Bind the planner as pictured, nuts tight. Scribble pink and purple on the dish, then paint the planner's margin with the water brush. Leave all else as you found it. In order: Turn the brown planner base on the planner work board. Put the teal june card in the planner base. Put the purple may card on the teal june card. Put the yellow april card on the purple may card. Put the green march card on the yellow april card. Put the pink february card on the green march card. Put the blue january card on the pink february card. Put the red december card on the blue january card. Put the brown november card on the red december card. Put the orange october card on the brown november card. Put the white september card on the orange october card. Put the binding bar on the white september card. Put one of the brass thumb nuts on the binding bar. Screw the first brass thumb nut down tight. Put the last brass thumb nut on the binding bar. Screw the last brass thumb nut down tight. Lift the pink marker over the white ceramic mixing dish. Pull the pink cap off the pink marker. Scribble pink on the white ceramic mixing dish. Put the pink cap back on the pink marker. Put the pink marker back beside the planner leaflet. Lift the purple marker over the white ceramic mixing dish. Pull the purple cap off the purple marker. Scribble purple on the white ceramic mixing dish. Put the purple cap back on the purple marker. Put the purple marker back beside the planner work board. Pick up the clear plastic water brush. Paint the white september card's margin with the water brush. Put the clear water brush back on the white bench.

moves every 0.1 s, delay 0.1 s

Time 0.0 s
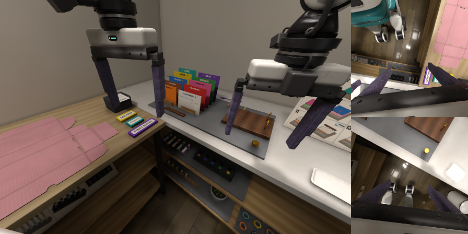C534 R550553306500600500594500466128e600499251 L473541320500600500406500534128e406489290 E520534

hold
R500498500 L500498500
R500494500e500494500 L500494500e500494500
R500488500e500488500 L500489500e500487500
R500483500e500482500 L500483500e500482500
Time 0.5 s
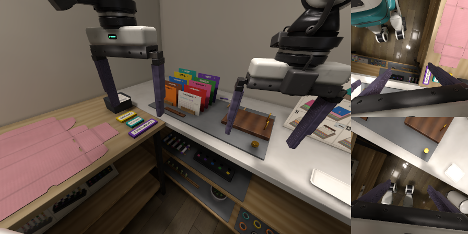C534 R550553306500600500594500466128e600499251 L473541320500600500406500534128e406488290 E520534

R500479500e500480500 L500478500e500480500
R500475500e499478500 L500474500e501479500
R500475500e499478500 L500476500e501479500
R500478500e500479500 L500479500e500479500
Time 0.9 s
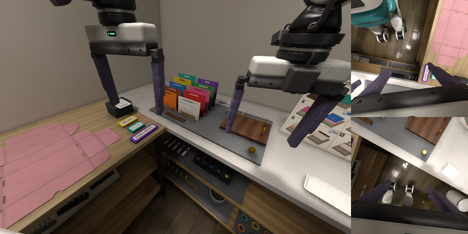C534 R550552306500600500594500466128e600500251 L473539320500600500406500534128e406489290 E520534

R500480500e500479500 L500480500e500479500
R500481500e500480500 L500480500e500479500
R500480500e500480500 L500480500e500480500
R500479500e500480500 L500480500e500480500
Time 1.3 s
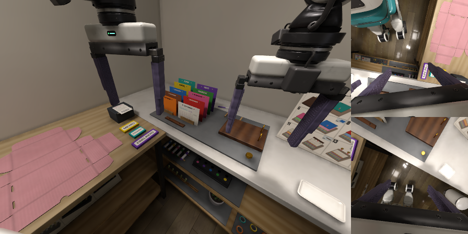C534 R550552306500600500594500466128e599498251 L473539320500600500406500534128e406488290 E520534

R500479500e500480500 L500479500e500480500
R500481500e500480500 L500481500e500480500
R500481500e500480500 L500480500e500480500
R500481500e500480500 L500480500e500480500
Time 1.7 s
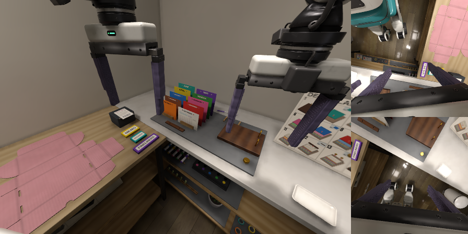C534 R550552306500600500594500466128e599498251 L473539320500600500406500534128e406488290 E520534

R500480500e500480500 L500481500e500480500
R500480500e500480500 L500481500e500480500
R500481500e500480500 L500481500e500480500
R500482500e500481500 L500481500e500481500
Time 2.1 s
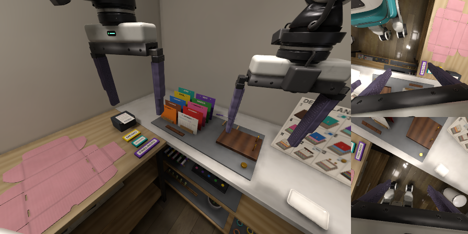C534 R550552306500600500594500466128e599498251 L473539320500600500406500534128e406488290 E520534

R500484500e501482500 L500485500e499482501
R500489500e502486501 L500490500e499485501
Re501493500 L500496500
hold
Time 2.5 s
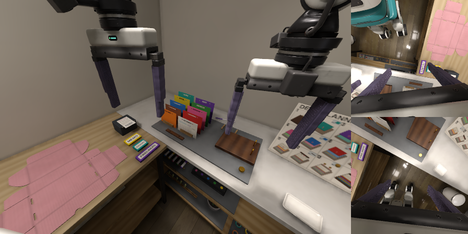C534 R550554306500600500594500466128e600499251 L473541320500600500406500534128e406489290 E520534

hold
hold
hold
hold
B506500501
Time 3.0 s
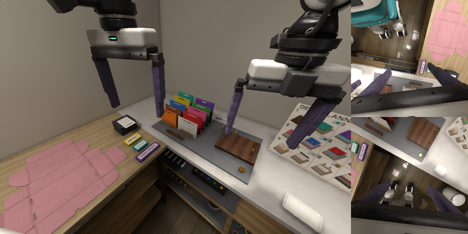C534 R550553306500600500594500466128e600499251 L473541320500600500406500534128e406489290 E520534

B518500503
B531500506
B543500508
B552501510
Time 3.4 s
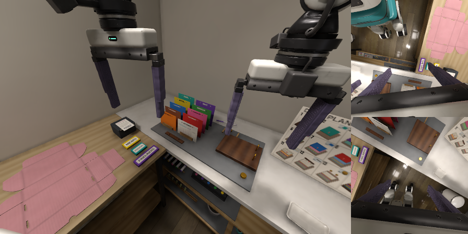C534 R550553306500600500594500466128e599499249 L473541320500600500406500534128e405489289 E520534

B558501511
B560501512
B560500511
B556500510
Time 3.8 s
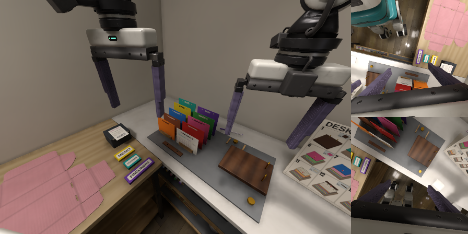C534 R550553306500600500594500466128e599499247 L473541320500600500406500534128e405489287 E520534

B550500510
B541501508
B530501506
B517500503
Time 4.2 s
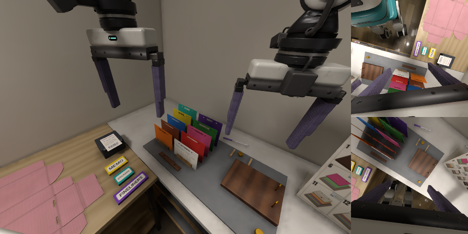C534 R550553306500600500594500466128e600499250 L473541320500600500406500534128e406488290 E520534

B505500500
B499500492
B498500482
B500500471
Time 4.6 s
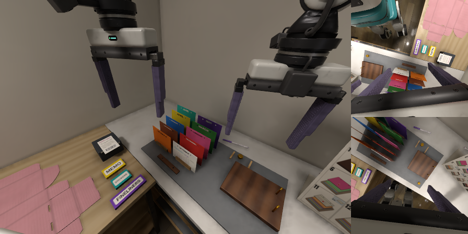C534 R550553306500600500594500466128e600499251 L473541320500600500406500534128e406489291 E520534

L502500501 B501500461
R501500500 B501500452
R501500499 B500500444
B500500438
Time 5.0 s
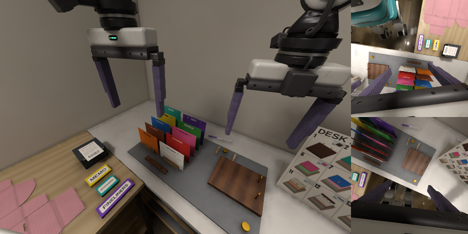C534 R550553306500600500594500466128e600499251 L473541320500600500406500534128e406488290 E520534

L501500500 B500500432
R501500500 B501500427
B501500424
B500500423
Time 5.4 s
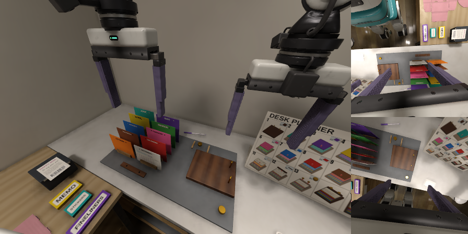C534 R551553306500600500594500466128e599499254 L474541320500600500406500534128e404488288 E520534

B499500423
B500500424
B500500427
B500500432
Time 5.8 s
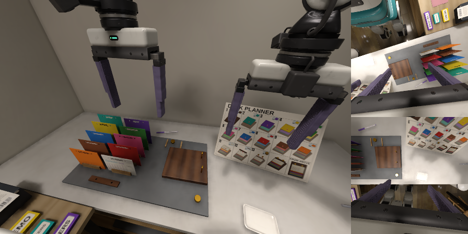C534 R551553306500600500594500466128e599499254 L474541320500600500406500534128e404488288 E520534

B500500437
B500500444
B500500452
R499500500 B500500461
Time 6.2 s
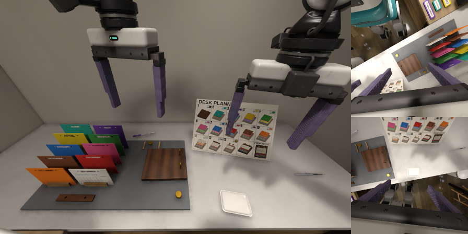C534 R551553306500600500594500466128e600499251 L474541320500600500406500534128e406488290 E520534

L499500500 B500500471
B500500481
R499500501
L499500500
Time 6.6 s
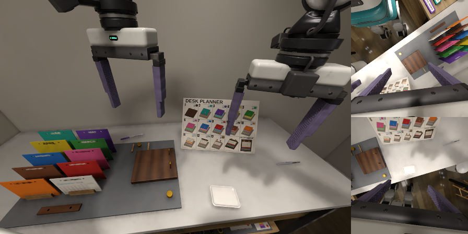C534 R550553306500600500594500466128e600499251 L473541320500600500406500534128e406488290 E520534

hold
L499500500
R500500500
hold
hold
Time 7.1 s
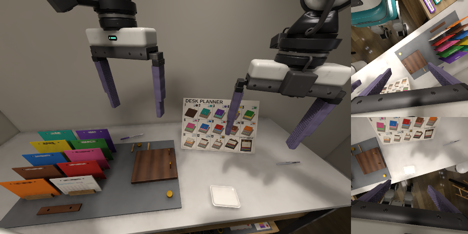C534 R550553306500600500594500466128e600499251 L473541320500600500406500534128e406489290 E520534

E501505
E506525
E513550
E517567
E515561
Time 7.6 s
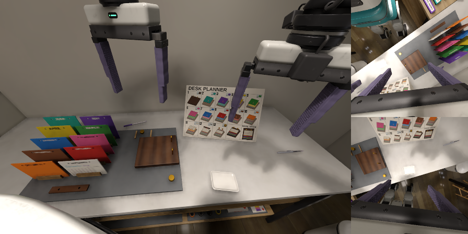C544 R553550306500600500593500462128e601495249 L477537323500600500407500538128e408485296 E522544

hold
hold
hold
hold
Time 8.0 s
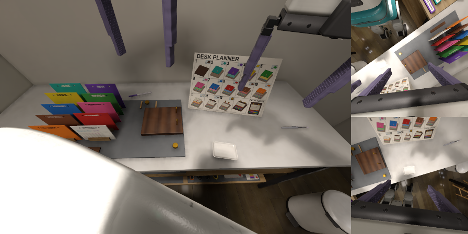C551 R556547306500600500591500460128e601493247 L480535325500600500409500541128e411482301 E524552

hold
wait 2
R516512483499498503460 L519509496491491490476
R533525466498496506460 L538516492482482481500
R540530460498497506460 L545514491479479478500e492520513
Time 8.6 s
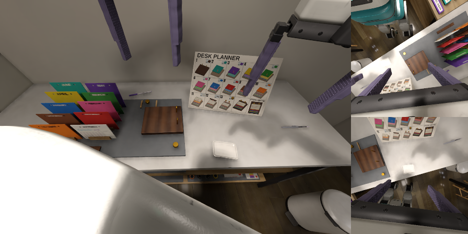C551 R561551300497600499592502462128e605495244 L486538324511599491406513531128e411484302 E524552

R540529460499498504500 L544508492479478478500e489519509
R539528461500498501460 L541502493479477479500
R540529463500499499460e523523452 L539497496478476479500
R542529463500500497460e518523451 L538494500477477480500
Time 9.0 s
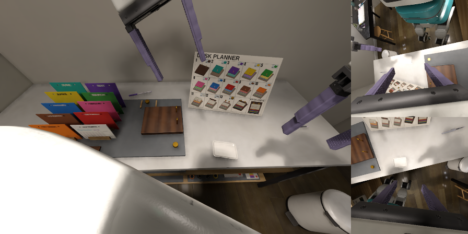C551 R581566281492600499593507465063e624509218 L507540320552580470414549483104e405495308 E524552

R542529463500501496467e514525450 L535491503476477481500
R542530462500504495500 L532488506475477482500
R538527465500505495500 L529487510475477483500
R523517479499503496500 L526487514474477485500
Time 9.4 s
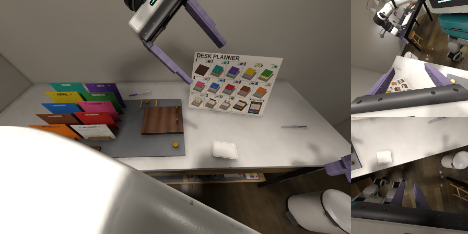C551 R597577267498600501592503461030e629519201 L520536322578554468438554442104e401503310 E524552

R508506493499501498500 L524487517473478486500
L520489522472478486500
L517490524471478487500
L514492526471479488500e495516502
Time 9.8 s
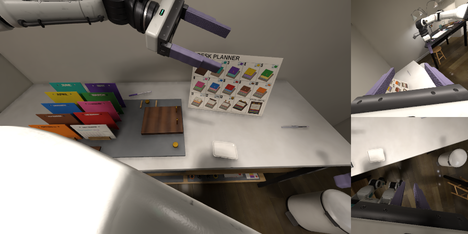C551 R601580263500600500592500460030e629523194 L531531332596521484478526406104e397513312 E524552

L511496528471479489500
L508500530471479491500
L506503532470480491500
L503507532470480492500
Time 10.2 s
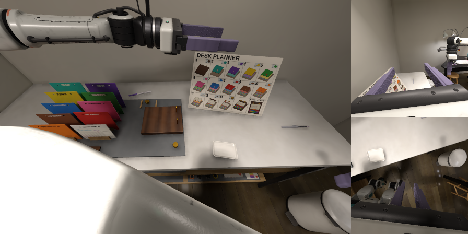C551 R601580263500600500591500460030e629523194 L535530345599505510510481402104e397522314 E524552

L500512532470480493500
L498515531470480494500
L496519529470480495500
L494523528470479495500
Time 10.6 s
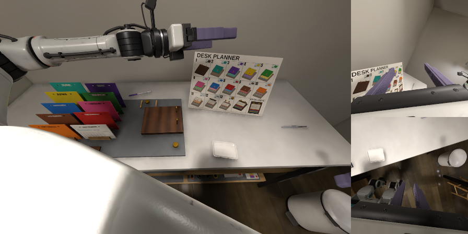C551 R601580263500600500591500460030e629523194 L534536357594506534531443424104e398532315 E524552

L492527526470479496500
L490531523470479497500
L488534520471479498500
L487538516471478500500
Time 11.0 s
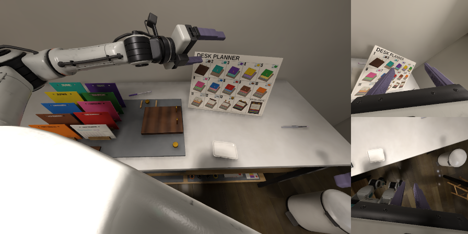C551 R601580263500600500591500460030e629523194 L530551369578525557545413478104e403541318 E524552

L485540512470477501500
L483541507471477501500
L482543502471477502500
L481544497471477504500
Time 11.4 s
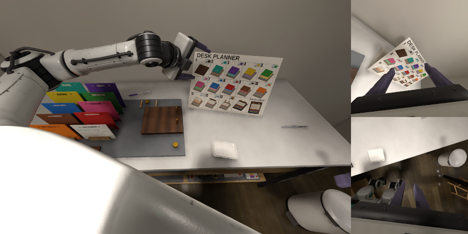C551 R601580263500600500591500460030e629523194 L524567373559551563545415527104e409543321 E524552

L480544493472477505500
L479544488472477506500e519500507
L478543483472477507500e522499507
L478540479473477509500
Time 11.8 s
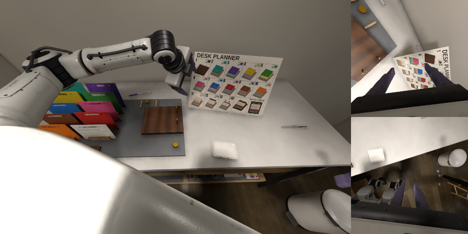C551 R601580263500600500591500460030e629523194 L513589367530583547529445578104e420544325 E524552

L479539475472478509500
L479537472472479510500
L479535471473481510500
L484532476479485508500
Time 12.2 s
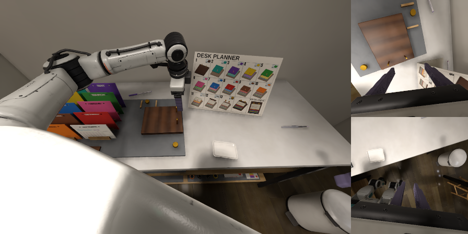C551 R601580263500600500591500460030e629523194 L505603357508598518508481598104e426546327 E524552

L490528483486490506500
L495517491493495503500
L498505497498499501500
hold
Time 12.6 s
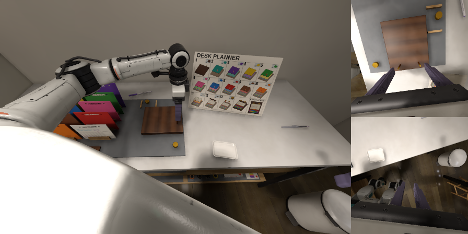C551 R601580263500600500591500460030e629523194 L501613350500600500495500600104e430551326 E524552

hold
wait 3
L500511501
L500521501
L500523500
